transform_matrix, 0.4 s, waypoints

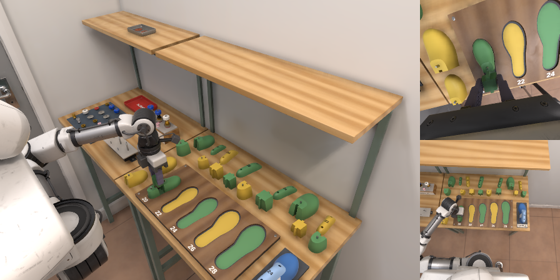R 552 186 76, 0 0 -100, -7 -100 0, 31. Base. Camera 228 -512 765, 51 63 -59, 75 -66 -6
matrix: 0.998 -0.065 0.005 0.552 -0.065 -0.998 0.000 0.186 0.005 0.000 -1.000 0.076; gripper: 0.031
base: 0.000 0.000 0.000

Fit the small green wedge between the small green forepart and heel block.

matrix: 0.998 -0.057 -0.004 0.554 -0.057 -0.998 0.008 0.185 -0.004 -0.007 -1.000 0.054; gripper: 0.025
